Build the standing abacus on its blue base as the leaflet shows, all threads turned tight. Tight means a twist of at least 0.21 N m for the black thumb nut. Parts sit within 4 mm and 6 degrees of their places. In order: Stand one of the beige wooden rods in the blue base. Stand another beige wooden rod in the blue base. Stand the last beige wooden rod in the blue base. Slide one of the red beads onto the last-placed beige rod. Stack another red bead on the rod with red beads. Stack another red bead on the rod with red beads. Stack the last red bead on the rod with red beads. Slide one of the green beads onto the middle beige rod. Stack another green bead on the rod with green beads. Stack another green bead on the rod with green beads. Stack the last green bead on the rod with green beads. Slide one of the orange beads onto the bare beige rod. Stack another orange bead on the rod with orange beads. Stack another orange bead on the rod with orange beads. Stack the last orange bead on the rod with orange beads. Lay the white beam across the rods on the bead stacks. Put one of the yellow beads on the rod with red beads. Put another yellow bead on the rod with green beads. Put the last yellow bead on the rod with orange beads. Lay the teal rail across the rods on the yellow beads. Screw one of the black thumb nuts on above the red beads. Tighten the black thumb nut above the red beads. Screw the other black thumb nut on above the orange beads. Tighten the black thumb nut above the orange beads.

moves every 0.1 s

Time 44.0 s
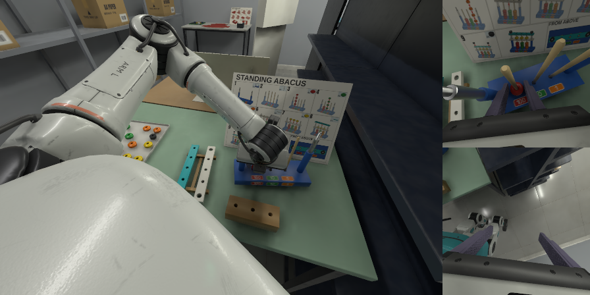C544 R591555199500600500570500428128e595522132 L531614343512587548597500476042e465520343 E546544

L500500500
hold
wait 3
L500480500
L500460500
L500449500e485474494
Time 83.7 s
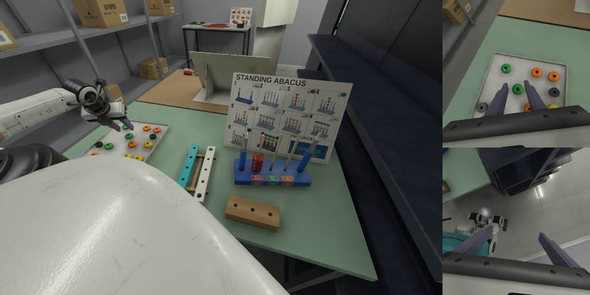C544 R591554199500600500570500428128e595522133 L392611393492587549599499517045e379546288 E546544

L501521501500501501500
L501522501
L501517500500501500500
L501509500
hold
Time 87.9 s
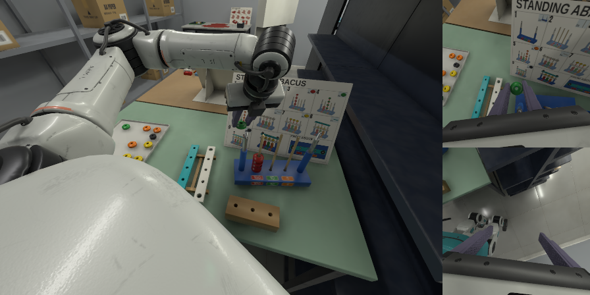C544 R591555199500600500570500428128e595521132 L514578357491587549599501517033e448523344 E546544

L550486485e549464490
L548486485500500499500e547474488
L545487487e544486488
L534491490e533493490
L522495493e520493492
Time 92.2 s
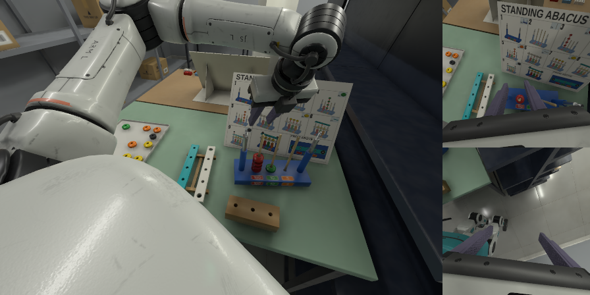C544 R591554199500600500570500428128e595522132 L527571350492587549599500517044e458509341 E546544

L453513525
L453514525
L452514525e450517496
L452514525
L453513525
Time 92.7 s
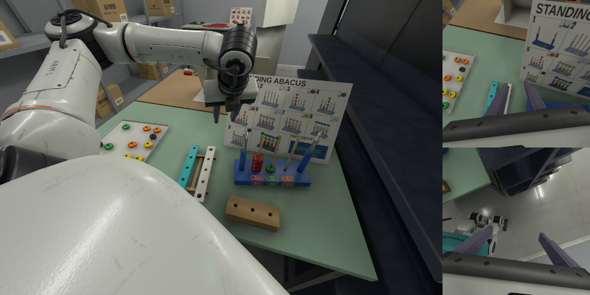C544 R591555199500600500570500428128e595522132 L498579366492587549599500517044e429520340 E546544

L453513525
L453513525
L453513525
L453513525501499501500
L452513525
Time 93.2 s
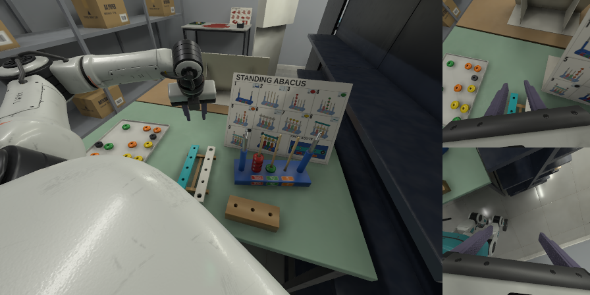C544 R591555199500600500570500428128e595522132 L473587380491587549598500517044e405535329 E546544

L452513524
L451513523e475524473
L451513522e479524474
L451513521
L450513519
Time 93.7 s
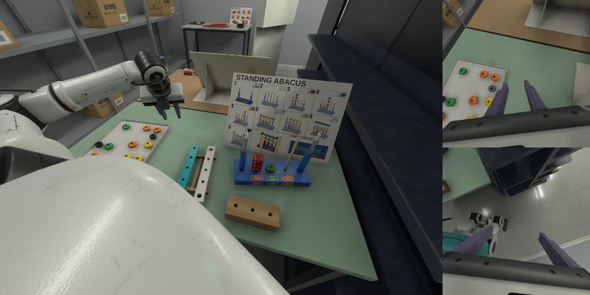C544 R591555199500600500570500428128e595522132 L446594392491587549598500517044e392547315 E546544

L449513517
L449513516e489512479
L449513515e492512482
L449513515e494510485
L449513515e495507487
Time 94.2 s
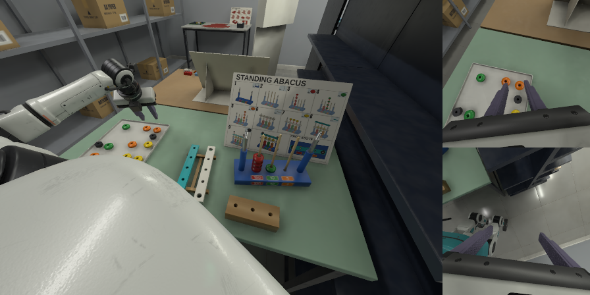C544 R591555199500600500570500428128e595522132 L417601401492587549598500517044e386554304 E546544

L449513514e497505492
L449512515e499505496
L449513515
L450513514
L459510512
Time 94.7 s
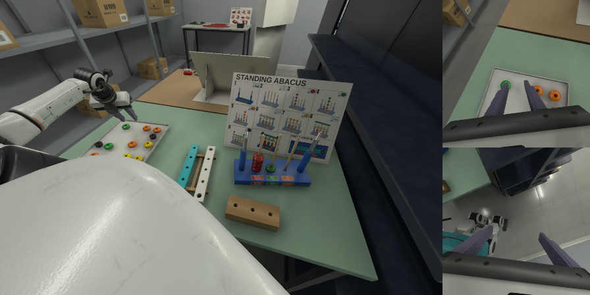C544 R591554199500600500570500428128e595522132 L389609409492587549598499518044e385555301 E546544

L471506509500500501500e503500506
L485503505
hold
hold
hold
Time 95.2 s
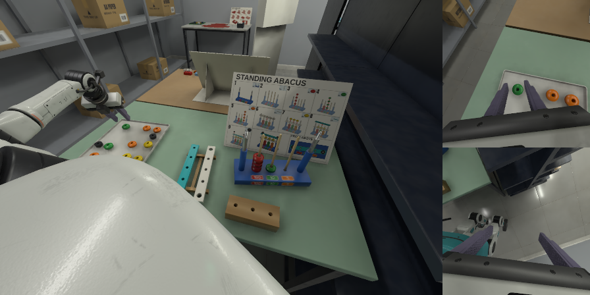C544 R591554199500600500570500428128e595521133 L381610412491587549598500517044e386555303 E546544

L501512500
L501523500
L500522501
L500517501
L500509500
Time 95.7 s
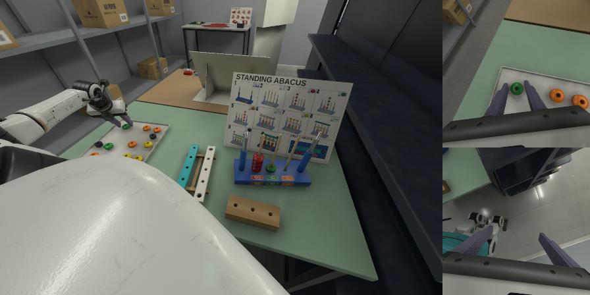C544 R591554199500600500570500428128e595521133 L381619412491587549598500518044e387555304 E546544

hold
hold
L500500500500500500460
L500500500500500500460
L500500500500500500460
hold
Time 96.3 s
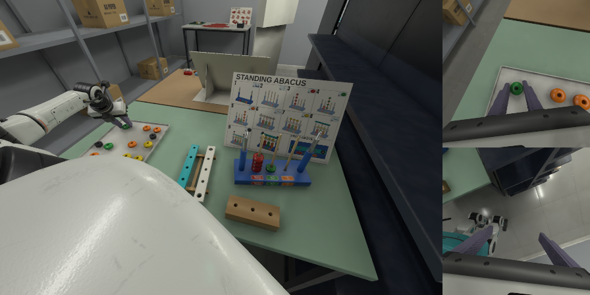C544 R591554199500600500570500428128e595521133 L381620412491587549598500518035e386555304 E546544

L500500500500500500464
hold
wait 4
L507483497e499502497
L515467494e497500494
L529468488e496499492
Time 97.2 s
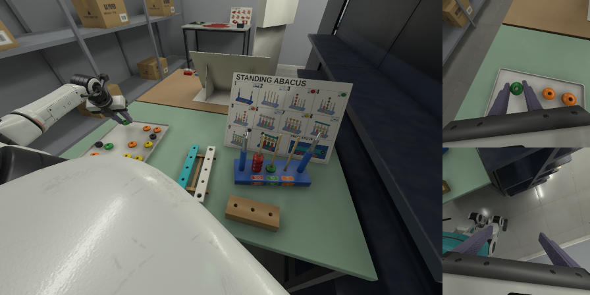C544 R591554199500600500570500428128e595521133 L386611410491586549598500518035e386556302 E546544

L542478483e496499492
L548484482e497499494
L550487481e499500498
L551487481
L551487481
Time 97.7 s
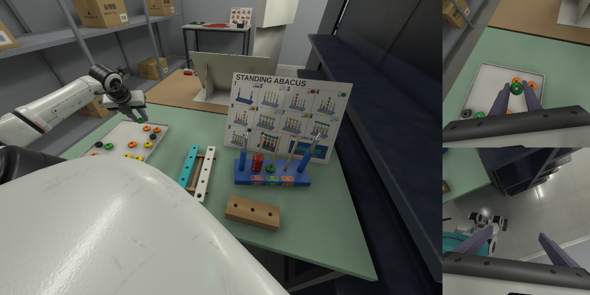C544 R591555199500600500570500428128e595522133 L410603401490586550598501518035e385555300 E546544

L551488480e503496509
L551489480e505495513
L551488481e507491518
L551488481e510489522
L551488480e513488525
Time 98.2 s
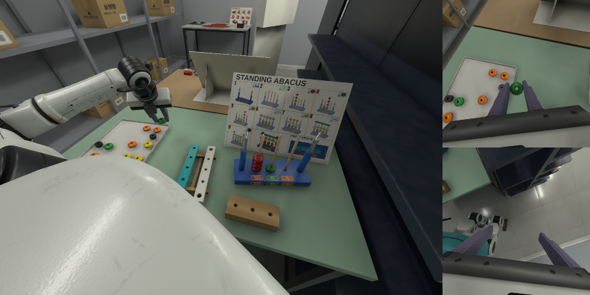C544 R591554199500600500570500428128e595522133 L440596389491586550598501518035e388551308 E546544

L551488481
L550488481
L550488480
L550488480
L550488481500500499500
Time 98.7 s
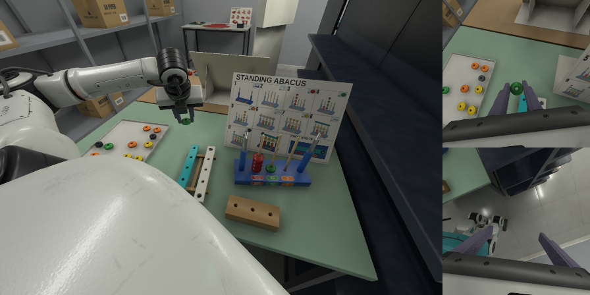C544 R591555199500600500570500428128e595522133 L468589378490586549598501518035e400539325 E546544

L550487481
L550487480
L550488480e544468523
L550488481e547468519
L550486481
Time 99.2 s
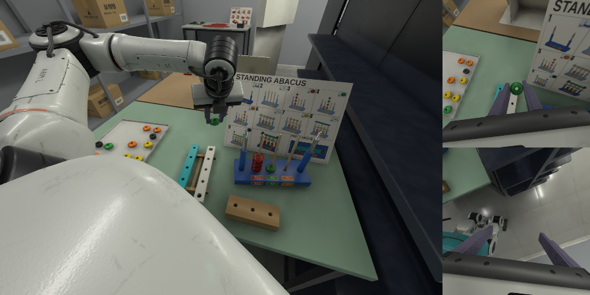C544 R591554199500600500570500428128e595521133 L495581367490586550598500518035e424523339 E546544

L550488480
L550488481499501499500
L550487481
L550487480
L549488481e551484494
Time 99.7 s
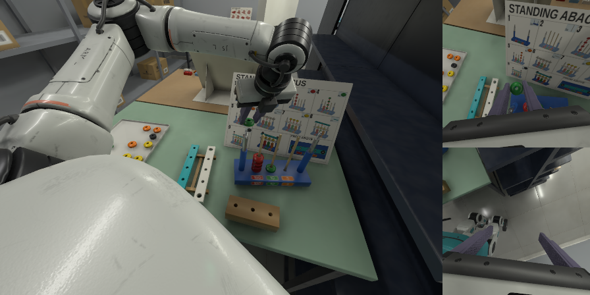C544 R591554199500600500570500428128e595521133 L523575356491587549598501518035e453513342 E546544

L548489481e549485490
L545488483
L533491487
L521495492
L509498497
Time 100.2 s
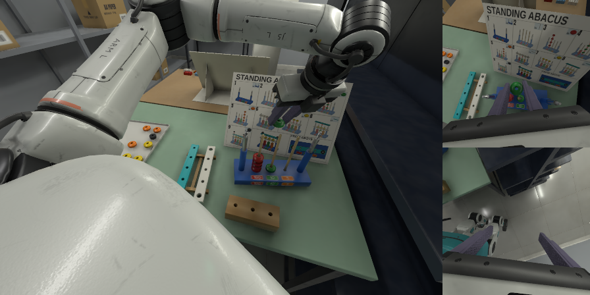C544 R591554199500600500570500428128e595521133 L541570349491587549598500518035e474507337 E546544

L503499499
hold
hold
L500502489
L501505480
L501508483
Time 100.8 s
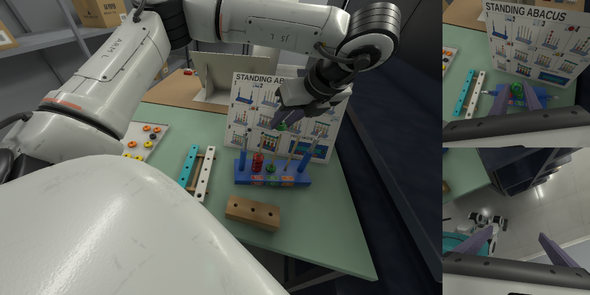C544 R591554199500600500570500428128e595521132 L541570346492587549598500517035e476507336 E546544

L501510493
L500512499
L500516500
L501525499
L502534498
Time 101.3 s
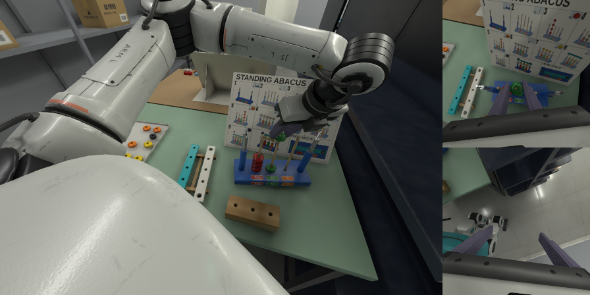C544 R591554199500600500570500428128e595521133 L542579343491587549598500518035e478511337 E546544

L502542498
L501546498
L501546499e509519502
L501542500
L500532500
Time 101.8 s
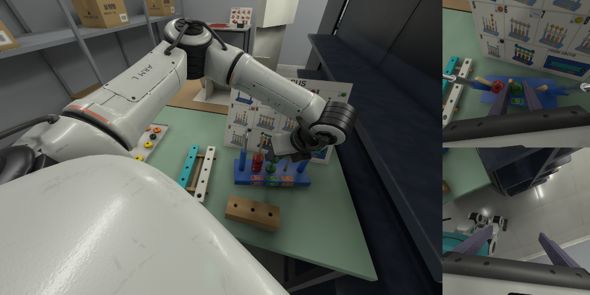C544 R591554199500600500570500428128e595522132 L543601342491586549598500518035e484522338 E546544

L500522500500500500510
L500511500500500500504
hold
hold
hold
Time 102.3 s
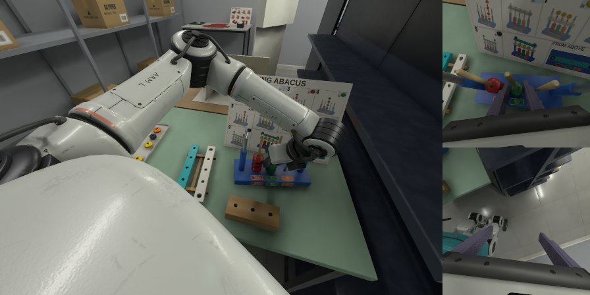C544 R591555199500600500570500428128e595522132 L543610342491586549598500518039e485525338 E546544

hold
hold
hold
L500481500
L500461500
L500449500
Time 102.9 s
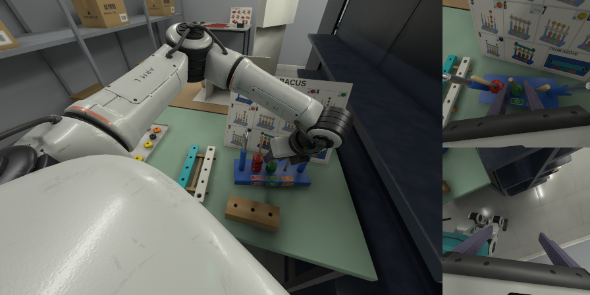C544 R591555199500600500570500428128e595522132 L543601342491587549598500518039e483521338 E546544

L499447500
L499446500e491471494
L498448502500500500505
L489457510
L478470521
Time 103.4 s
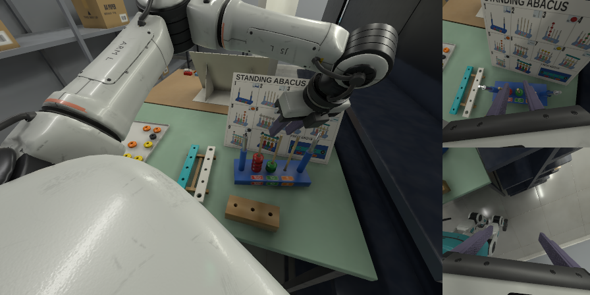C544 R590555199500600500570500428128e595522133 L540573344492587549598499517039e475508337 E546544

L469489530500501501500
L464503534500502501500
L461511535501502500500
L460513534
L458515531500501501500
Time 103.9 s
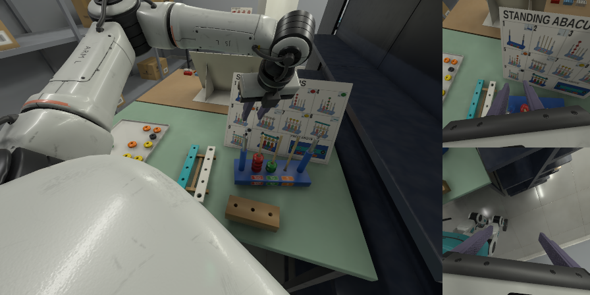C544 R591554199500600500570500428128e595522132 L521574362493587550599499515043e452513342 E546544

L456516527500502501500e452516500
L453516521e449515495
L452515516500502500500
L451516511
L449517507500501500500
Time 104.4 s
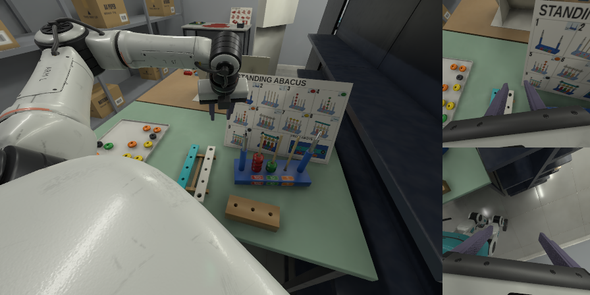C544 R591554199500600500570500428128e595521132 L495582373495587549599500511044e423523339 E546544

L449517504501501501500
L449516502501501501500
L448517501500501501500
L448517500499501500500
L449517498500502500500
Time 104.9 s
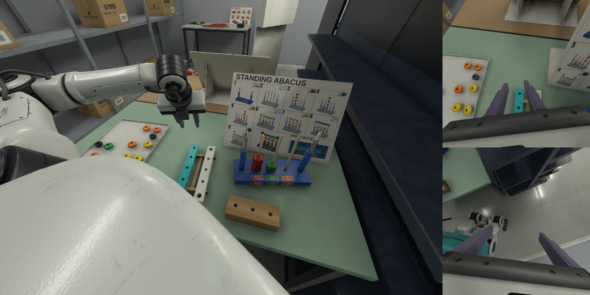C544 R591554199500600500570500428128e595521132 L467592374496587550600499508044e397542321 E546544

L449517496e467533450
L449517492500501501500e473531447
L451516487e477528443
L452516480500501501500e481522438
L454515476500502501500e486517434
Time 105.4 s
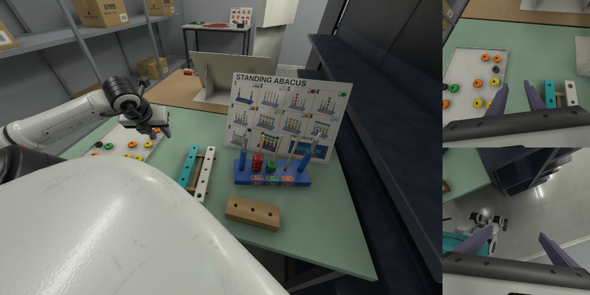C544 R591555199500600500570500428128e595522132 L442600369498587550600499505044e382558290 E546544

L457514472
L461513470500501500500e493493434
L472509476e495484451
L483505486500501501500e496479472
L489504491e493457485
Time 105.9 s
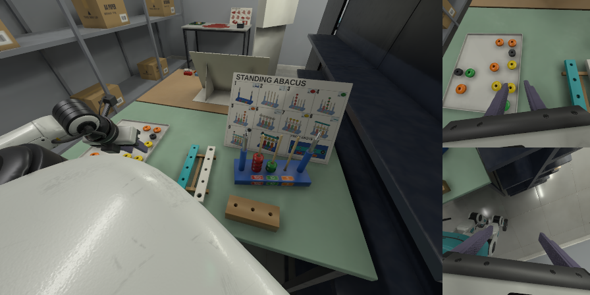C544 R591554199500600500570500428128e595521133 L422607355499586551600500502044e378555261 E546544

L489504492e492432492
L489503491e499420500
L490503491e507416507
L490504491500501499500e517417516
L489504491e525422524
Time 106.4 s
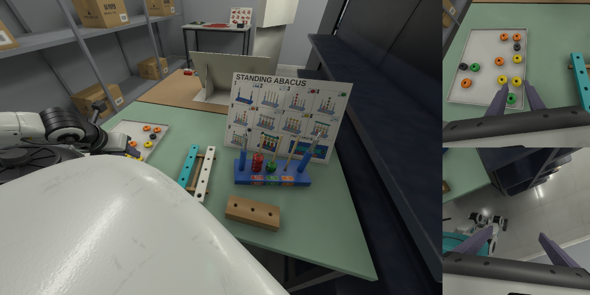C544 R591554199500600500570500428128e595521133 L416609350499586550600500502044e380513262 E546544

L488504490e531432530
L489504489500501500500e532447531
L490504488e527464525
L494503492499501500500e514483513
Le504496504
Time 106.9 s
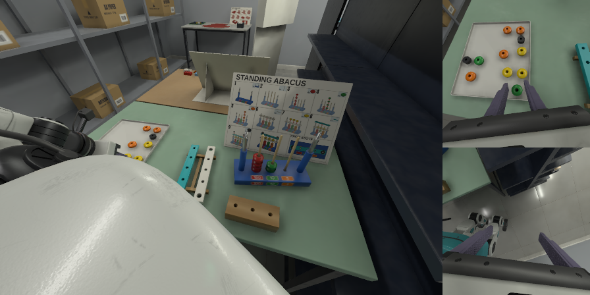C544 R590555199500600500570500428128e595522132 L410611345500587550600500500044e393488275 E546544

L500500500
hold
L499503500
L499512500
L499521499e480527498
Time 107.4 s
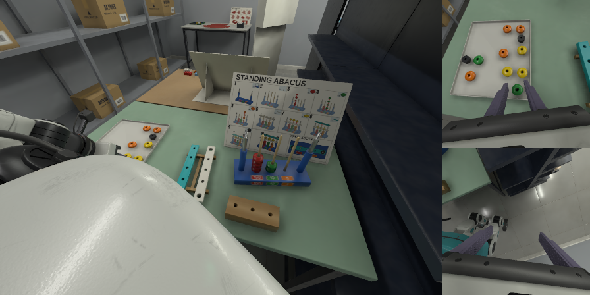C544 R591555199500600500570500428128e595522133 L410613345500587550600500500044e391491276 E546544

L499522499e480530496
L500517500e485524497
L500508500e493512499
Le498503500
hold
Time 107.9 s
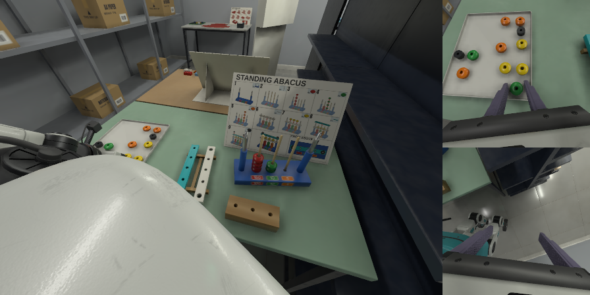C544 R591555199500600500570500428128e595522132 L410620344500587550600500500044e385501274 E546544

L500500500
L500501500500500500460
L500500500500500500460
L500500500500500500460
hold
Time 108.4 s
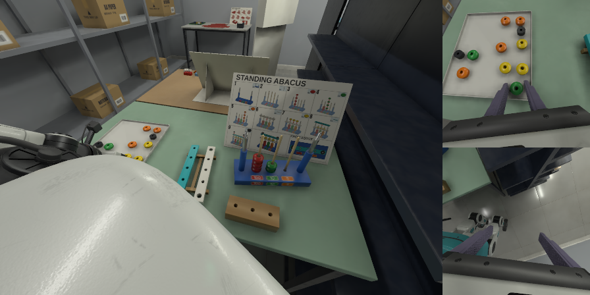C544 R591555199500600500570500428128e595522132 L410621344500587550600500500044e385501274 E546544

L500500500
L500500500500500500490
L500500500500500500490
L500500500500500500490
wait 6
Le497505492
Le493511485
